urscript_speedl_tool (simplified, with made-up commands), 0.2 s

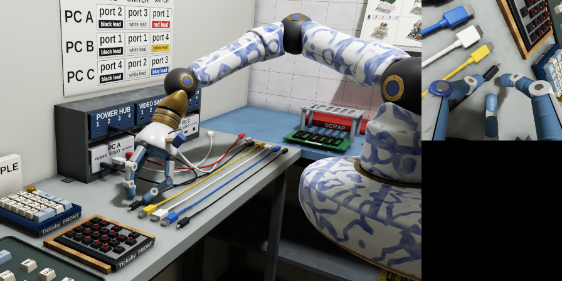R -129 360 788, -29 81 -51, -95 -29 8, 28, tips 0 -22 146, 19 11 146, -19 11 146. Base. Camera 383, 2 29 96, 100 -6 0

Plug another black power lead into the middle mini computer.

speedl(in_tool([0.029, 0.002, -0.008, 0.44, -0.76, 0.00]), a=5)
rq_move(205)
set_thumb([0.000, 0.000, 0.000])
set_index([0.000, 0.000, 0.000])
set_middle([0.000, 0.000, 0.000])
set_base([0.000, 0.000, 0.00])
